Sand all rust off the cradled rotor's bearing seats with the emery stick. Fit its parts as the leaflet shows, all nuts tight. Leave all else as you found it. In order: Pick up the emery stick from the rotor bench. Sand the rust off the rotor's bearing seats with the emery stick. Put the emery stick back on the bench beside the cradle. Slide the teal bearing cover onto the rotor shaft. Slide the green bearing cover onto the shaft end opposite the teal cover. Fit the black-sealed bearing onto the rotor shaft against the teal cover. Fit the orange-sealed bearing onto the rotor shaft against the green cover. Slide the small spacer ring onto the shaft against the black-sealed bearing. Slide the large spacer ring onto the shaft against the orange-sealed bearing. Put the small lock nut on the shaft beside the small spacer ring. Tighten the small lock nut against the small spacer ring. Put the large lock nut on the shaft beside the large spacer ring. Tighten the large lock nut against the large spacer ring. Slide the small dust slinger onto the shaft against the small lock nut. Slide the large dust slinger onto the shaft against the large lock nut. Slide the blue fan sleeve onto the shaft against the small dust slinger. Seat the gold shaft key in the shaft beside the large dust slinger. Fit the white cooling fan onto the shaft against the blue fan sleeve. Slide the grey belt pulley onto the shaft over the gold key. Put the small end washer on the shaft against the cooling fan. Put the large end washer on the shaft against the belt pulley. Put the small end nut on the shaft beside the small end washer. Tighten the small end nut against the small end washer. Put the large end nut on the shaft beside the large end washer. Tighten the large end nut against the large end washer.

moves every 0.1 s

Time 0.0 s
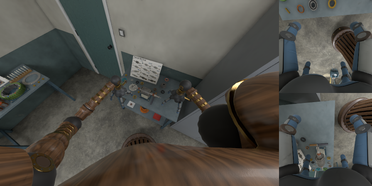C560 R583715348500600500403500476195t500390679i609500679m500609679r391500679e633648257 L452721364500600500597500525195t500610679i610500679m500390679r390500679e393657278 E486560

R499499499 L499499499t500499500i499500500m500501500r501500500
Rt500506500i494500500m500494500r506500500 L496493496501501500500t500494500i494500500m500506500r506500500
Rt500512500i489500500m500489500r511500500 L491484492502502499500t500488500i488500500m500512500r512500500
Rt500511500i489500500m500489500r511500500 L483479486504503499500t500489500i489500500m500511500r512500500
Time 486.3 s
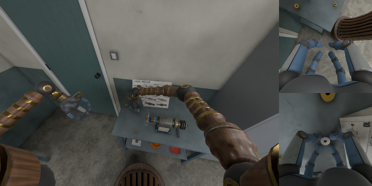C546 R491724398500600500594500535046t500467679i532500678m500533679r468500679e571607349 L400656345543590500580463453037t500529679i529500679m500472679r471500679e336608247 E500546

Rr499500500
Rt500506500i496500501m500494500r506500500
Rt500511500i490500501m500489500r510500500
Rt500508496i489500495m500488495r512500495
Rt500516492i476500488m500476488r524500488
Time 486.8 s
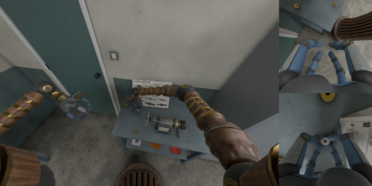C546 R491724398500600500594500535028t500476678i524500678m500524678r476500678e571607349 L400656345543590500580463453037t500529679i529500679m500472679r471500679e336608247 E500546

R501500499t500516491i476500486m500476486r525500486
Rt500511496i482500491m500483492r519501491
R501499499t500511495i481500490m500483491r519501490
R501498499i480500489m500482490r520501488
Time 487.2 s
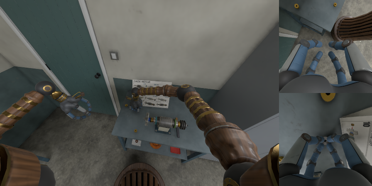C546 R491723398500600500594500535017t500481676i521500677m500518676r480499677e572607349 L400656345543590500580463453037t500529679i529500679m500472679r471500679e336608247 E500546

R501495499t500512493i479500487m500481488r521501487
R501490499i478500487r522501487
R501486499t500511493i480500488m500482489r520501488
R501484499t500510494i482500489m500484490r519501489e500491503
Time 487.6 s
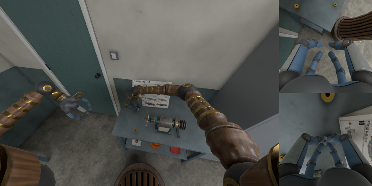C546 R491719397500600500593500536017t500481676i520500677m500518676r480499677e573605349 L400656345543590500580463453037t500529679i529500679m500472679r471500679e336608247 E500546

R501487499i483500490m500485491r518501490
R501493500t500509495r517501490
Ri484500491m500486492
Rt500508495r516501491
Ri485500491m500487492
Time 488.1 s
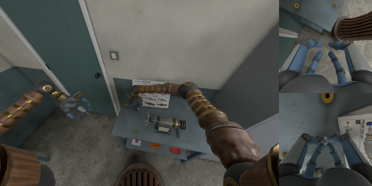C546 R491717398500600500594500535017t500481676i520500677m500518676r480499677e574602350 L400656345543590500580463453037t500529679i529500679m500472679r471500679e336608247 E500546

R505495498500500501500
R511488496500500503500
R523484495500501506500e534489497
R538483492500501511500e557489490
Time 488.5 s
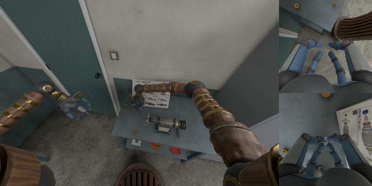C546 R496713396496600500594504535017t500481676i520500677m500518676r480499677e583600350 L401656344543590500580462453037t500529679i529500679m500472679r471500679e336608247 E500546

R549484490501501514500e572496480
R553488488500501515500e574503471
R553490488500501516500e571507464
R553491488500501516500
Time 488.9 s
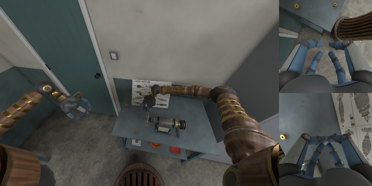C546 R515707392474597502591524534017t500481676i520500677m500518676r480499677e614599338 L400656345543590500580463453037t500529679i529500679m500472679r471500679e335609247 E500546

R553491488500501516500
R553491486499501516500e555519447
R553490485499501516500e548519445
R553489485500501516500e541521443
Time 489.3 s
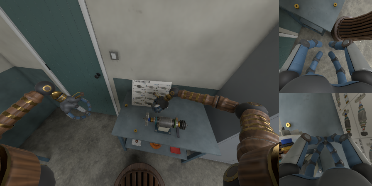C546 R540702386450586503582547532017t500481676i520500677m500518676r480499677e640606315 L400656345543590501580462453037t500529679i529500679m500472679r471500679e335609247 E500546

R553489484500501516500e534524441
R552489483499502516500e526525443
R551488482499502516500e518526447
R550487482499501516500e512524450
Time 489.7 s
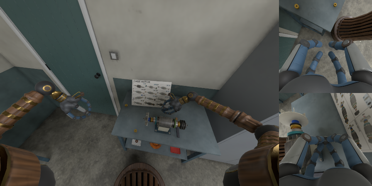C546 R562696380431572504570565530017t500481676i520500677m500518676r480499677e653615289 L400656345543590501580463453037t500529679i529500679m500472679r471500679e335609247 E500546

R550487481498501516500e507522456
R549488480498501516500e503520462
R549488480499501516500e501519467
R548489478499501517500e498517471
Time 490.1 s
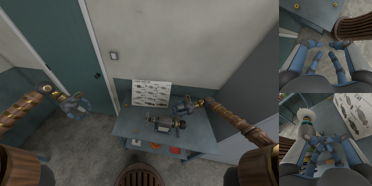C546 R583690372416554505553580528017t500481676i520500677m500518676r480499677e656624270 L400656345543590500580463453037t500529679i529500679m500472679r471500679e335608248 E500546

R548491476499501517500e496517475
R547495474499502517500e494517479
R544499471499502518500e492518482
R541505466500502518500e489520484
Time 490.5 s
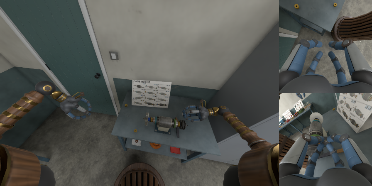C546 R602688361405530509532591526017t500481676i520500677m500518676r480499677e654632258 L400656345543590500580463453037t500529679i529500679m500472679r471500679e335609248 E500546

R536513462500503518500e487523485
R527522460501503517500e483526485
R517526461502503516500e481526489
R508524467501503513500
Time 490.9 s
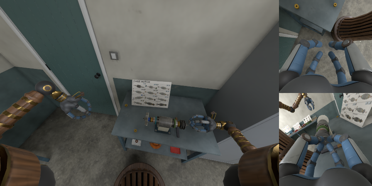C546 R613695347401509515513596527017t500481676i520500677m500518676r480499677e647642249 L400656345543591500580463453037t500529679i529500679m500472679r471500679e335608248 E500546

R501518476500501509500
R496511487500500505500
R494505495
R496501498
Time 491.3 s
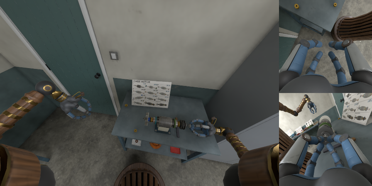C546 R612700340401500517504596527017t500481676i520500677m500518676r480499677e643647247 L400656345543590500580463453037t500529679i529500679m500472679r471500679e335609248 E500546

hold
hold
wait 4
R499500499
hold
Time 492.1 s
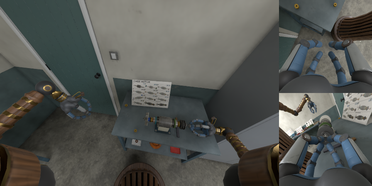C546 R612700340401500516505596527017t500481676i520500677m500518676r480499677e643647247 L400656345543591500580463453037t500529679i529500679m500472679r471500679e335609248 E500546

R499499499
hold
hold
R498500500
R497500500
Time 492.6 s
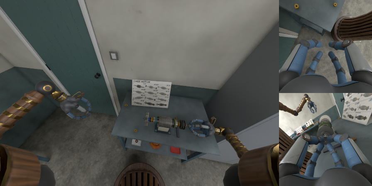C546 R611700341401500516504596527017t500481676i520500677m500518676r480499677e643648247 L400656345543591500580463453037t500529679i529500679m500472679r471500679e335609248 E500546

R496499500
R496499500
R495499500
R495499500
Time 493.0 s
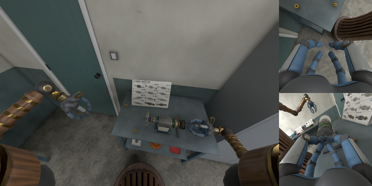C546 R609700341401500516505596527017t500481676i520500677m500518676r480499677e642648247 L400656345543591500580463453037t500529679i529500679m500472679r471500679e335609248 E500546

hold
R499499499
hold
hold
R494499500
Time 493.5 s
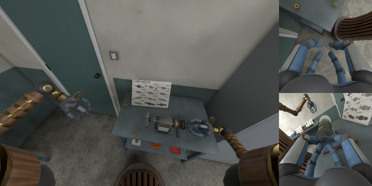C546 R609700341401500517505596527017t500481676i520500677m500518676r480499677e642648246 L400656345543591500580463453037t500529679i529500679m500472679r471500679e335609248 E500546

R489499501
R489500501
R493500500
R496499499
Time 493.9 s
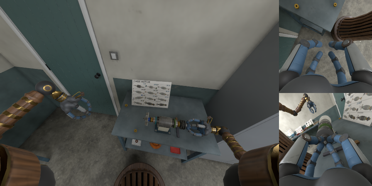C546 R605700342401500516505596527017t500481676i520500677m500518676r480499677e641650245 L400656345543590500580463453037t500529679i529500679m500472679r471500679e335609248 E500546

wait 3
R498499499
hold
R497499499
hold
hold
Rt500507496i486500492m500488493r514501492 L509505498500501502500
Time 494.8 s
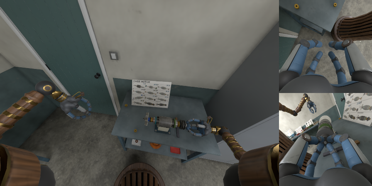C546 R604700342401500517504596527017t500481676i521500677m500518676r480499677e640650245 L400656345542591500580463453037t500529679i529500679m500472679r471500679e335609248 E500546

R498500499t500499500i496500497m500498498r503501497 L521511497501502504500
Rt500489502i508499501m500510502r491501501 L533517497501503505500
R499499499t500486503i512500502m500514503r487501502 L541520496501504507500
R500499499t500485504i513500503m500514504r486500503 L544522496502505508500e506505530
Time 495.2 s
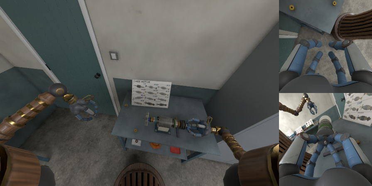C546 R604700342401500516504596527027t500476677i523500676m500522676r477500676e641650245 L410662345537593499580468450037t500529679i529500679m500472679r471500679e336611256 E500546

R502500499t500494502i507500502r493500502 L545522496502505507500e508505533
R504500499 L545522496501506507500e510507537
R507499498t500501500m500501500 L545522496501506506500e514509540
R509499497 L544522496502506506500
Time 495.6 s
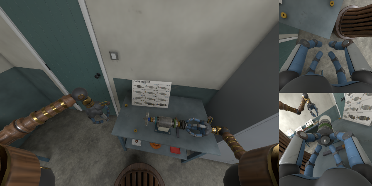C546 R606700341401500516504596527047t500466679i533500679m500533679r467500679e641649245 L432674343525597498579479442037t500529679i529500679m500472679r471500679e341614272 E500546

R510498498t500502499i499500499m500499499 L544521496502506506500
R511495501500499498500t500505498i494500498m500494498r505500498e509491508 L544521496501506506500
R511492504500498495500t500502500i498500500m500498500r502500500 L544522497501506506500
R507485511499496490500t500503499i496500499m500496499r505500498 L543523497502506506500e531511543
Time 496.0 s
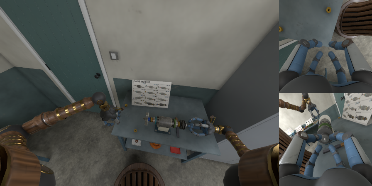C546 R611698342401503515507596527040t500470678i530500678m500530678r470500678e644646247 L451684343515599498575487435037t500529679i529500679m500472679r471500679e351619291 E500546

R501479518498495485500t500505498i492500497m500492497r508500497 L543522496502507505500e533511541
R497476520498495483500t500499501i501500501m500501501r499500501 L543523495501507504500e536513538
R493476519499495484500 L542524495501507504500e539514536
R492475516499495484500i505500502m500505502r495500502 L541524495502508504500e541513533
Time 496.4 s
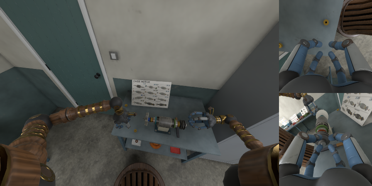C546 R610690350404526507527593526038t500470679i528500678m500528678r471500678e653634251 L470694341507600498568494427037t500529679i529500679m500472679r471500679e367625308 E500546

R491475512500496483500t500499500 L541525495502508504500e542514529
R491474508500497483500 L539527495502507504500e542514525
R491473505500497483500 L535528494502506503500e539513520
R490473501501497483500 L523523496502504501500
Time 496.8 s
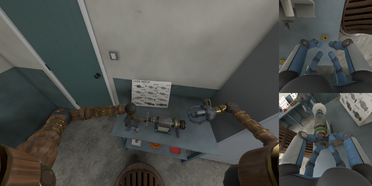C546 R607681354414550501549583528041t500469679i530500679m500530679r469500679e661619253 L487707339500600499560499420037t500529679i529500679m500472679r471500679e385631320 E500546

R490473498502498483500 L510516498501502500500
R489472496502499484500 L501508499
R489472495502499484500e513460501
R489474493502498483500 L499499499
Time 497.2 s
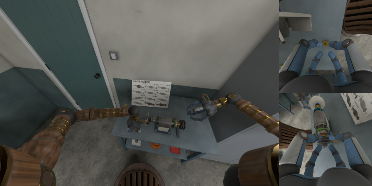C546 R603670353429571500567567531041t500469679i530500679m500530679r469500679e668602251 L490711339500600500558500419037t500529679i529500679m500472679r471500679e388633320 E500546

R490474491501498483500
R491474489501499483500
R491476488501499484500
R492480488500499487500
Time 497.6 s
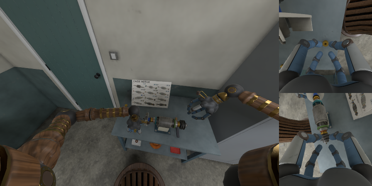C546 R600661350448585500580549534041t500469679i530500679m500530679r469500679e671583252 L490711339500600500558500419037t500529679i529500679m500472679r471500679e388633320 E500546

R493485491500499491500e501473509
R496492495500499496500
hold
hold
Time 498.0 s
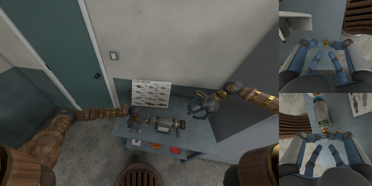C546 R599657347458591500585540535041t500469679i530500679m500530679r469500679e672575254 L490711339500600500558500419037t500529679i529500679m500472679r471500679e388633320 E500546

R500499499500500500500
hold
hold
R498498499 L497499499
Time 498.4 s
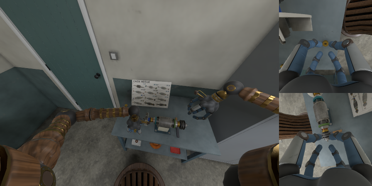C546 R599657347458591500585540535041t500469679i530500679m500530679r469500679e672575253 L490711339500600500558500419037t500529679i529500679m500472679r471500679e388633320 E500546

R498498499 L497499499
hold
L498500499
hold
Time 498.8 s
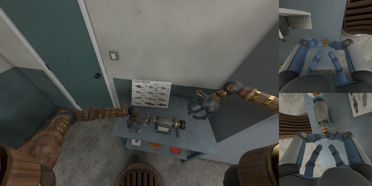C546 R599656347457591500585540535041t500469679i530500679m500530679r469500679e672575254 L489711339500600500558500419037t500529679i529500679m500472679r471500679e387633320 E500546

hold
L499509499
L499520499
L499525499e504508497
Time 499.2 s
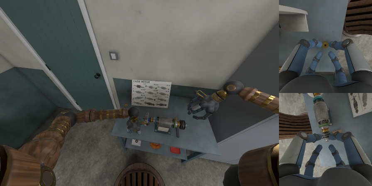C546 R599656347457591500585540535041t500469679i530500679m500530679r469500679e672575254 L489716339500600500558500419037t500529679i529500679m500472679r471500679e388635318 E500546

L499523500e503506498
L499515499
L499507499
L499502499
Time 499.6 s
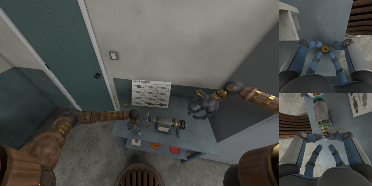C546 R599656347457591500585540535041t500469679i530500679m500530679r469500679e672575254 L489723339500600500558500419037t500529679i529500679m500472679r471500679e389636317 E500546

hold
Lt500497500i498500500m500502500r502500500
Lt500491500i492500500m500508500r508500500
Lt500488500i489500500m500512500r511500500
Lt500498499i497500499m500503499r503500499
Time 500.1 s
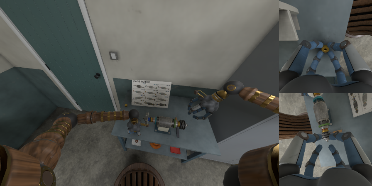C546 R599656347457591500585540535041t500469679i530500679m500530679r469500679e672575254 L489723339500600500558500419024t500521679i523500679m500477679r477500679e389636317 E500546

Lt500494496i490500495m500510495r510500495
L499500499t500488492i482500489m500519489r517500490
Lt500484491i478500487m500522487r521500488
L499498499t500490495i486500493m501514492r512500494
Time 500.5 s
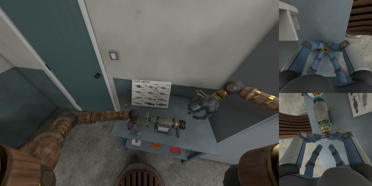C546 R599656347457591500585540535041t500469679i530500679m500530679r469500679e672575254 L489723339500600500558500419020t500520678i521500678m499480678r480500677e389636317 E500546

L499495499
L499491499
L499489499
L499486499
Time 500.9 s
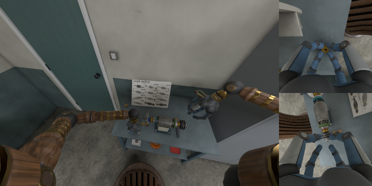C546 R599656347457591500585540535041t500469679i530500679m500530679r469500679e672575254 L489720339500600500558500419021t500520678i521500678m500480678r480500677e388636318 E500546

L499485499
L499490499
hold
hold
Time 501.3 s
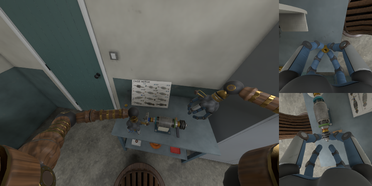C546 R599656347457591500585540535041t500469679i530500679m500530679r469500679e672575254 L489716339500600500558500419021t500520678i521500678m500480678r480500677e387635318 E500546

hold
hold
L499491501499499497500e496496500
L499483503497497494500e489496495
L498482505494494490500t500489494i485501492m502515492r513500493e484501488
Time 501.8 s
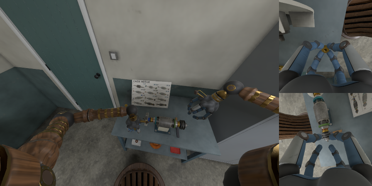C546 R599656347457590500585540535041t500469679i530500679m500530679r469500679e672575254 L489712340506600497561494421021t500520678i521500678m500480678r480500677e385634317 E500546

R498499498 L498485506491493487500t500490495i486501493m502514493r512500494e481506481
L498488507490493486500t500488494i484501491m502516491r514500492e483508479
L499490508490492486500t500490495i486501493m501514493r512500494e486509479
L499492507490492486500
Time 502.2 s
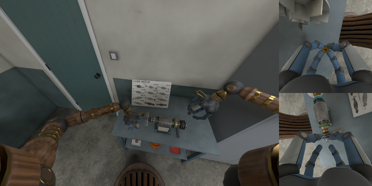C546 R599656347458591500585540535041t500469679i530500679m500530679r469500679e672575253 L490707343527595484566470431021t500520678i521501678m500480678r480500677e378637309 E500546

L498492507490493486500i486500492
L498493507490493486500
L499493506489492486500
L500494506489492487500m501515492
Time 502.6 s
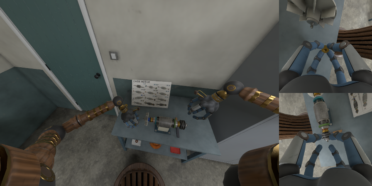C546 R599656347457591500585540535041t500469679i530500679m500530679r469500679e672575253 L490703346549584475564446445021t500520678i521500678m500479678r480500677e375643299 E500546

L499494506490492487500
L500494505490492487500i486501493r512501494
L500494505490492487500t500488493i484501491m502517490r514501492
L501495505490492487500t500487493i481501490m502519489r516501491
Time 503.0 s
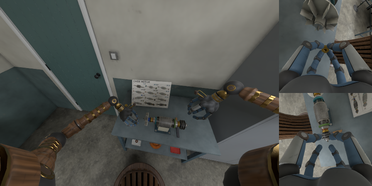C546 R599656347457591500585540535041t500469679i530500679m500530679r469500679e672575253 L491700349567568470557427462020t500520678i521500678m500480678r480500677e377650291 E500546

L501496505490492487500t500485491i479501488m501521487r518500489e508515485
L502496504490492487500m501521488r518500490e509515486
L502497504490492487500e511516485
L503498505490491486500t500485492e514517485
